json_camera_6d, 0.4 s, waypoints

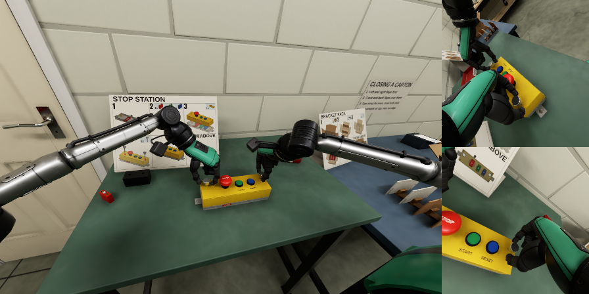R 139 92 505, -6 85 52, -12 -53 84, 14, tips 15 26 124, 15 67 126, 6 43 74, -10 40 65, -22 40 58. L -46 108 464, -5 84 53, -100 -8 3, 15, tips 15 -25 125, 15 -68 126, 6 -43 72, -10 -40 64, -21 -39 58. Base. Camera 1298, 5 -85 -53
{"right": {"position": [0.139, 0.092, 0.505], "rotation": [-0.992, 0.013, -0.129, -0.116, -0.527, 0.842], "gripper": 0.014, "thumb": [0.015, 0.026, 0.124], "index": [0.015, 0.067, 0.126], "middle": [0.006, 0.043, 0.074], "ring": [-0.010, 0.040, 0.065], "little": [-0.022, 0.040, 0.058]}, "left": {"position": [-0.046, 0.108, 0.464], "rotation": [-0.065, 0.530, -0.845, -0.997, -0.079, 0.027], "gripper": 0.015, "thumb": [0.015, -0.025, 0.125], "index": [0.015, -0.068, 0.126], "middle": [0.006, -0.043, 0.072], "ring": [-0.010, -0.040, 0.064], "little": [-0.021, -0.039, 0.058]}, "base": [0.000, 0.000, 0.000]}

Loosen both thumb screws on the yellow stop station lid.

{"right": {"position": [0.139, 0.091, 0.506], "rotation": [-0.916, -0.253, 0.311, 0.397, -0.472, 0.787], "gripper": 0.000, "thumb": [0.016, 0.037, 0.122], "index": [0.017, 0.054, 0.123], "middle": [0.006, 0.043, 0.072], "ring": [-0.010, 0.040, 0.065], "little": [-0.021, 0.039, 0.058]}, "left": {"position": [-0.045, 0.108, 0.464], "rotation": [-0.556, 0.417, -0.719, -0.829, -0.330, 0.451], "gripper": 0.000, "thumb": [0.016, -0.039, 0.122], "index": [0.016, -0.054, 0.123], "middle": [0.006, -0.043, 0.073], "ring": [-0.010, -0.040, 0.065], "little": [-0.021, -0.039, 0.059]}, "base": [0.000, 0.000, 0.000]}
